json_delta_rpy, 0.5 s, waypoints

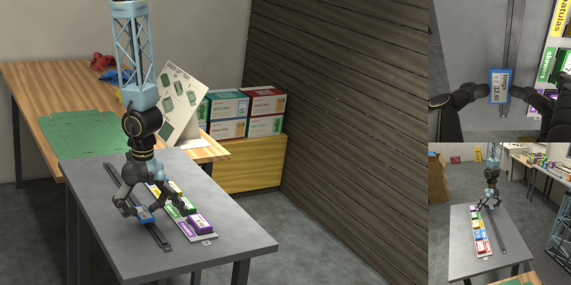R 485 -439 49, 5 -2 -100, 97 -25 5, 34, tips 0 -30 158, 30 111 167, 0 27 160, -30 111 167. Camera -316 -1491 846, 65 65 -39, 73 -68 10

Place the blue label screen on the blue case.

{"arm": {"position": {"x": 89.5, "y": 88.0, "z": -0.3}, "rotation": {"roll": 0.1, "pitch": 0.1, "yaw": -0.5}, "grip": 0.12, "thumb": {"thumb_x": 0.0, "thumb_y": 1.7, "thumb_z": -0.9}, "index": {"index_x": 0.0, "index_y": -1.0, "index_z": 0.9}, "middle": {"middle_x": 0.0, "middle_y": -2.3, "middle_z": -0.8}, "ring": {"ring_x": 0.0, "ring_y": 0.6, "ring_z": -0.1}}}
